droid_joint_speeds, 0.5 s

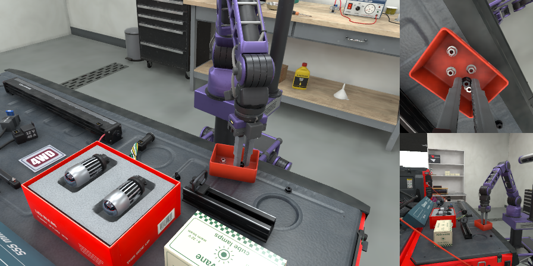R joints -24 26 17 103 -9 53 -13, 398 297 903, 0 0 -100, -85 52 0, 15. Torso joints 43. Camera 936 556 1376, -67 -49 -55, -61 79 3

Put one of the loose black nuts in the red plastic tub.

[0.00, 0.05, -0.01, 0.02, -0.02, -0.07, -0.01, 0.63, 0.000]
